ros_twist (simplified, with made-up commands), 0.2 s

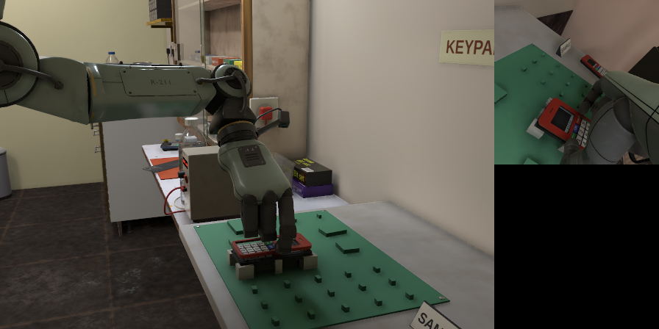R 484 79 33, 6 -1 -100, 24 -97 2, 29, tips 21 23 131, 22 89 132, 8 53 78, -13 50 69. Base. Camera 397 -592 342, 7 96 -26, 100 -8 -1

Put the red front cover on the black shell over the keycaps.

twist: {linear: {x: 0.000, y: -0.001, z: -0.006}, angular: {x: 0.00, y: 0.00, z: 0.00}}
gripper: {position: 0.025}
thumb: {thumb_x: 0.000, thumb_y: 0.000, thumb_z: 0.000}
index: {index_x: 0.000, index_y: 0.000, index_z: 0.000}
middle: {middle_x: 0.000, middle_y: 0.000, middle_z: 0.000}
ring: {ring_x: 0.000, ring_y: 0.000, ring_z: 0.000}
cmd_vel: {linear: {x: 0.000, y: 0.000}, angular: {z: 0.00}}
